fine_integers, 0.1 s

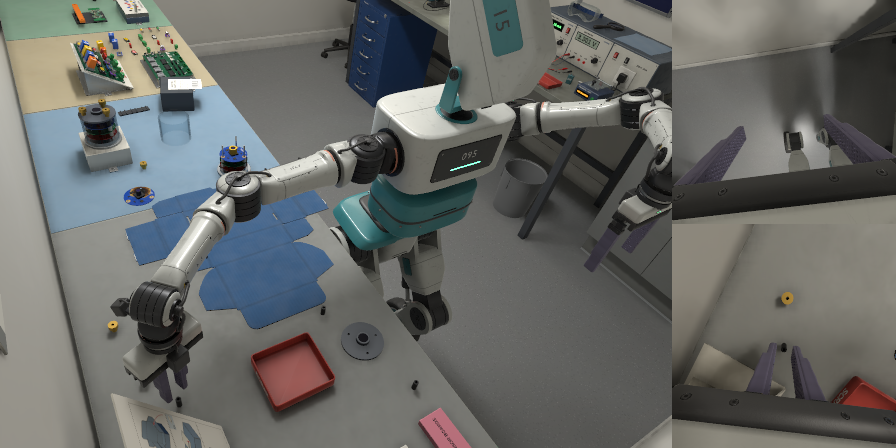R 274 -772 60, 0 0 -100, -40 91 -1, 25. L 490 155 235, 0 0 -100, 0 -100 0, 128. Base. Camera 777 -824 948, -59 44 -68, 50 86 11
27443,-77211,5977,-6491,30710,-89,2492,49045,15540,23470,31408,18,-4,12800,0,0,0

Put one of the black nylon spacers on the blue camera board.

27410,-77216,4316,-6487,30718,-91,2492,49058,15526,23458,31410,16,-5,12800,-4,-1,0
